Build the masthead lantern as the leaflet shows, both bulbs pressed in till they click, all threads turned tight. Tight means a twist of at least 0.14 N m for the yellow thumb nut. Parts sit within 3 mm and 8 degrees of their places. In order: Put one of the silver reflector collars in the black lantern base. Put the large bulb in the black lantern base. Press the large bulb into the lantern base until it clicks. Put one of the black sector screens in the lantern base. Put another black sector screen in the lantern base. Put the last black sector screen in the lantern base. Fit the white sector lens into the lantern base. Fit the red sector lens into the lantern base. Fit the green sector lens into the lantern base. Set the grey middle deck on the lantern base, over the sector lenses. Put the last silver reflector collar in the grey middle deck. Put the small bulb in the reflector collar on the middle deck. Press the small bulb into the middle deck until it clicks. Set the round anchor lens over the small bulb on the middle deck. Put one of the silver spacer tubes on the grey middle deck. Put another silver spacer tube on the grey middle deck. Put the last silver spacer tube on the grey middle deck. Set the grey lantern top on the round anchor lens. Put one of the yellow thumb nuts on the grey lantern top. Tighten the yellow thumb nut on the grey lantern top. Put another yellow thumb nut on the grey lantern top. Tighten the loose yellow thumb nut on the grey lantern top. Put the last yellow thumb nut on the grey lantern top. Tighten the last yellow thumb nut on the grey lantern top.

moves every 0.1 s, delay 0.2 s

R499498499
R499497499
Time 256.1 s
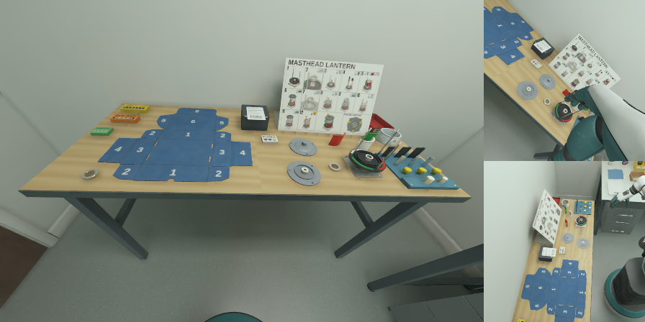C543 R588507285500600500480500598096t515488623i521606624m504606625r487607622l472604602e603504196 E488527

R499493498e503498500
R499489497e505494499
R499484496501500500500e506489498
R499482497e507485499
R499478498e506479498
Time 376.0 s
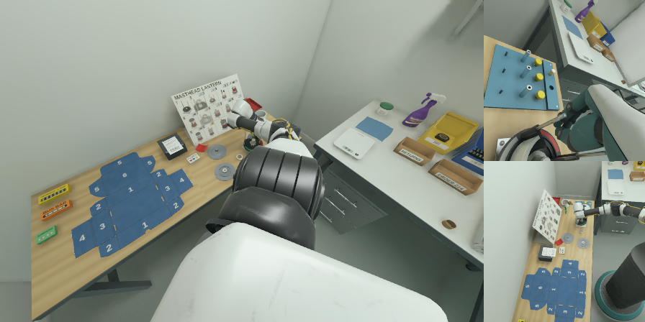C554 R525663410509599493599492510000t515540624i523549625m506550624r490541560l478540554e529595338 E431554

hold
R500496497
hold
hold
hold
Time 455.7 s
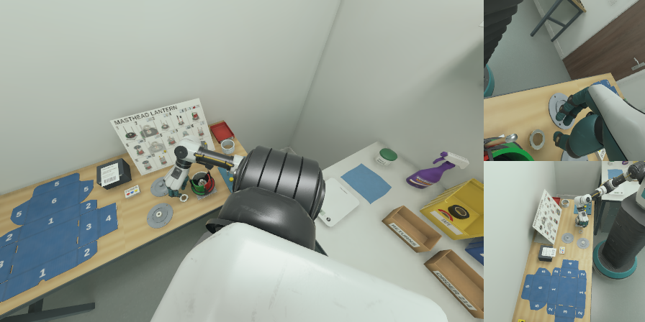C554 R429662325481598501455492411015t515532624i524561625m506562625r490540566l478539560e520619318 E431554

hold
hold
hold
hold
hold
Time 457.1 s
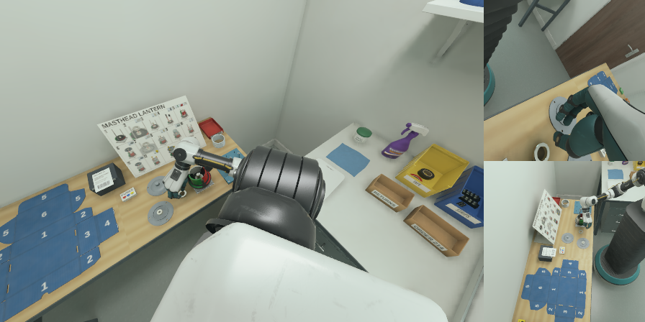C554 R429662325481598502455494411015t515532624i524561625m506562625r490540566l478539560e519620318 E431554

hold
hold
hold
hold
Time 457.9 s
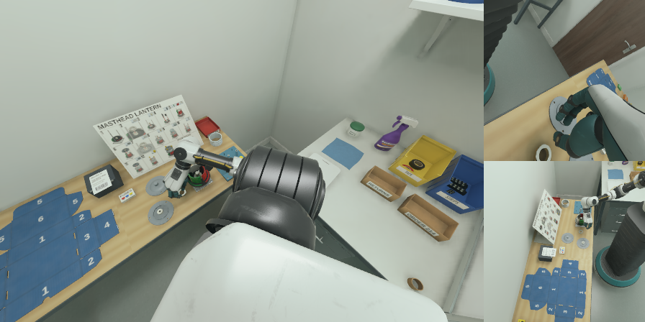C554 R429663325481598502455493411015t515532624i524561625m506562625r490540566l478539560e519620317 E431554

hold
R491502494t500496500i500505500m500504500
R480505488500499499500t500492500i500508500m500508500
R467509481499499498500
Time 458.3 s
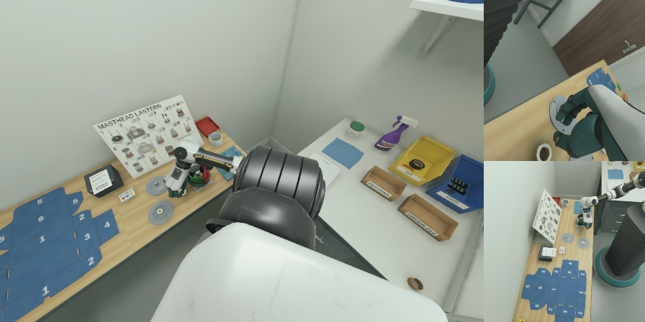C554 R429663325481598502455493411015t515532624i524561625m506562625r490540566l478539560e519619317 E431554

R458512477499499497500
R455514475499499496500
R456513475500498496500
R463510479500499497500
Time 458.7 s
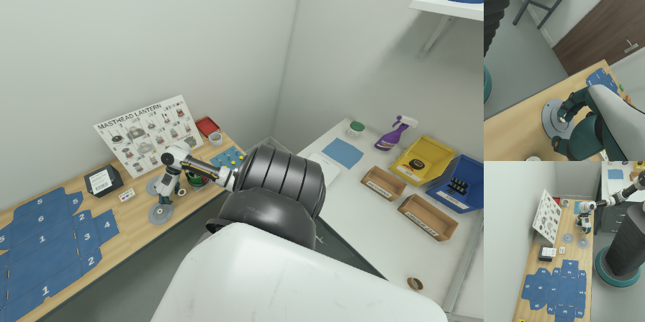C554 R418667319484599500455493411030t514524624i524569625m507570625r490540566l478539560e503626306 E431554

R473507484500499498500
R486503491
hold
hold
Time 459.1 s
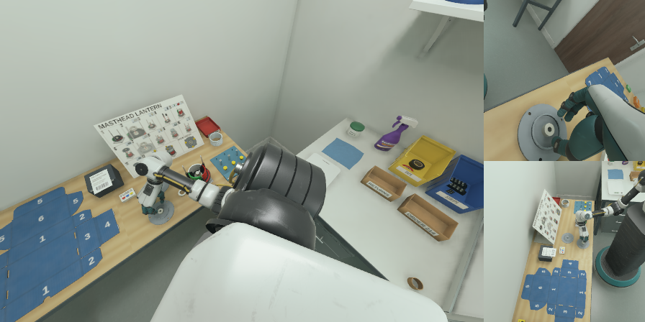C554 R404672311488599499457494410031t514524624i524569625m507570625r490540566l478539560e485627295 E431554

hold
hold
R500510499
R500522499
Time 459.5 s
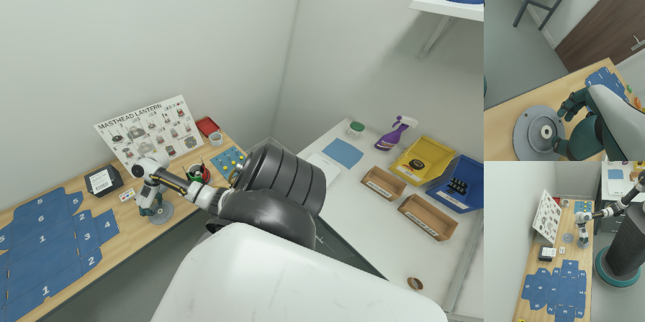C554 R402672310488599499457494410031t514524624i524569625m507570625r490540566l478539560e483626294 E431554

R500528499
R500525499500501501500
R500515499
hold
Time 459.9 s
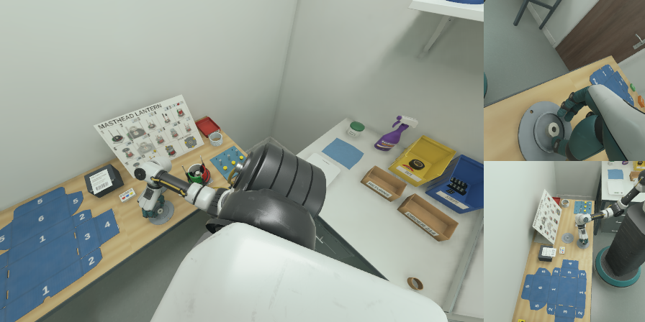C554 R402679311489599499457494410031t514524624i524569625m507570625r490540566l478539560e482626294 E431554

hold
Rt501500501
R500500499
Rt501499501
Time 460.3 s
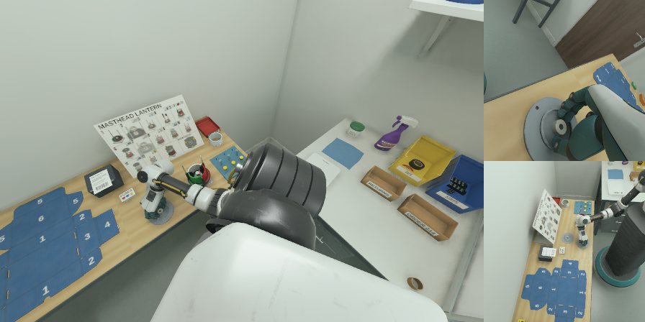C554 R402683311488599499456494410030t515524624i524569625m506570625r490540566l478539560e482626294 E431554

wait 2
Rt501505500i500496500m500495500
Rt500505500
R501501498t500506500i500496500m500495500
Rt500506500i500496500m500495500
Ri500501500m500495500
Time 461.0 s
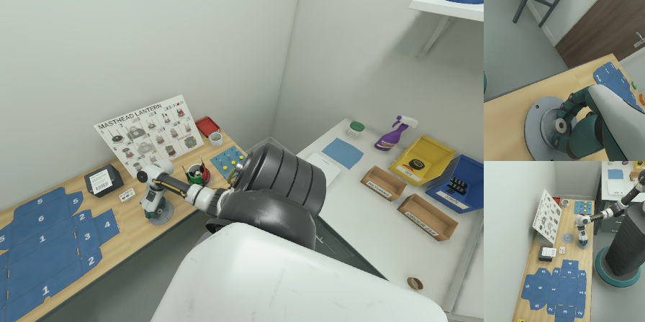C554 R402683311488599500456494410023t515527625i524566625m506566625r490540566l478539560e482626294 E431554

Rt501506500i500501500m500501500
R501501499t501502499i500499500m500499499
Rt501508497i499495499m500495498r500500499l500500499
Rt502514495i499492498m499491497r500500497l501500497
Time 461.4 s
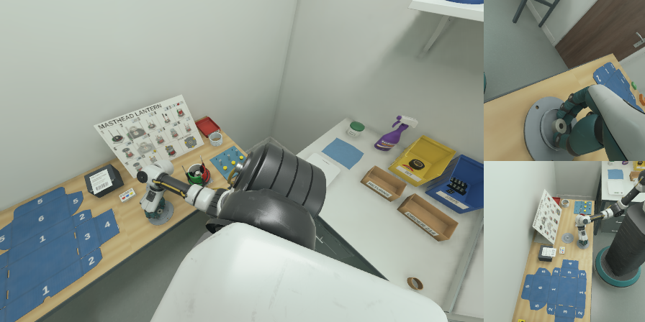C554 R402683311488599500456494410019t514531625i524566625m507564626r490540566l478539560e482626294 E431554

Rt502518494i499491497m499489496
R501497499i499492498r500500497l501501497
R501487500m500491497r500500497
R502473502500501500500r500500497l501500498
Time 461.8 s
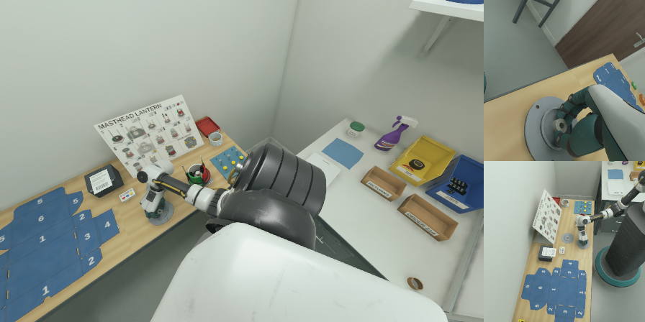C554 R402683311488599499456494410015t514533624i524564625m506562625r490540563l479539557e482626294 E431554

R506456507500502501500r500500497l500500498
R513446513500503500500
R522442522500504500500r500501497l500500498
R528443528500505500500
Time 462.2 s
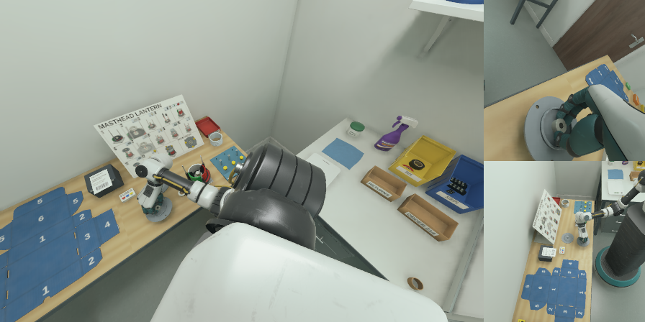C554 R404672313487599500455494411015t514533624i524564625m506562625r490540560l479540554e485627295 E431554

R533447534500506500500t502516495l500501498
R535452537500506500500
R536459538499506499500r499501499
R536464537499507499500
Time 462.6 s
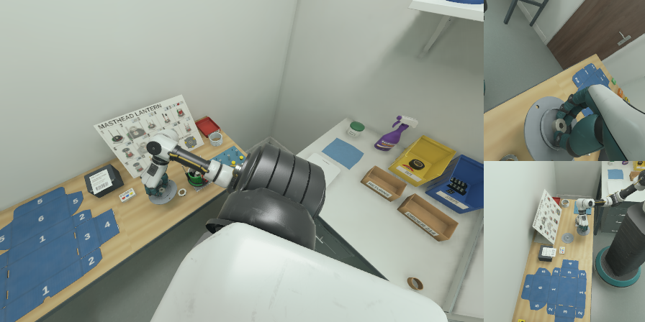C554 R415650325487599501448494415015t514533624i524564625m506562625r490541557l479540552e498623311 E431554

R533470535500507500500r500501499l500501499
R530476531500506500500
R529480530500505500500
R528490530500505500500r499501500
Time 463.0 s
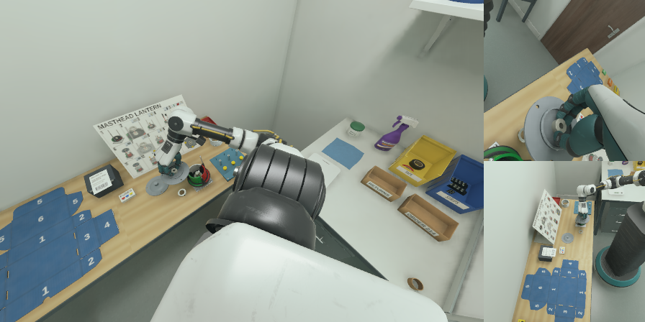C554 R428637339487599502441494420015t514533624i524564625m506562625r490542556l478541551e519604334 E431554

R526502529500505500500
R519515521500504500500
R510523512
R503520504
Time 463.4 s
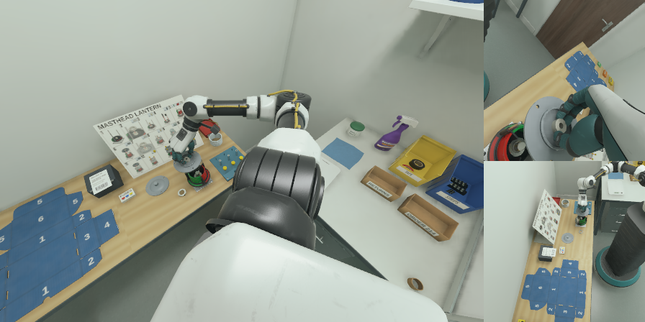C554 R439635351488599502435494424015t514533624i524564625m506562625r490543556l478542551e533575347 E431554

R500509500500500499500
hold
hold
hold
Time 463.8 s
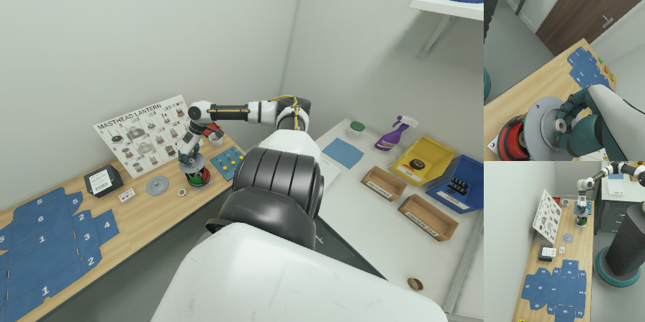C554 R441642353488599502434494425015t515533624i524564625m506562625r489543556l478542551e534578346 E431554

hold
R501499500500500501500
R501500501501499502500
R501502501
R500503499
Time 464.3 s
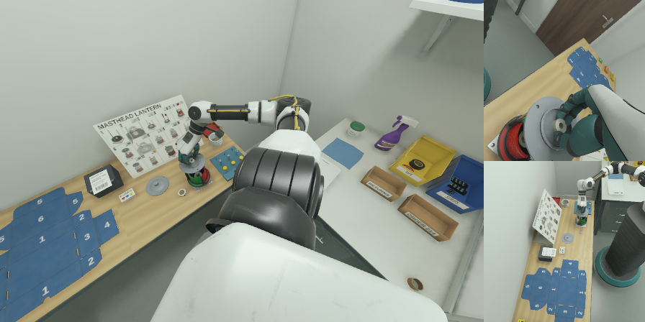C554 R441642353487599502435493425015t515533624i524564625m506562625r489543556l478542551e534578346 E431554

R500504498
R499504499
R499505499
R499505499
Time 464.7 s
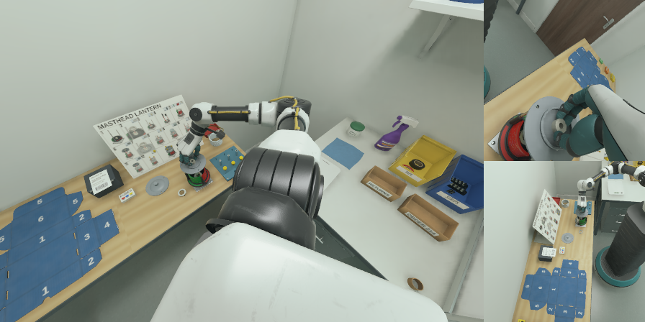C554 R442644353487599503435493424015t515533624i524564625m506562625r489543556l478542551e534579345 E431554

R500505499
R500505499
hold
R499500499
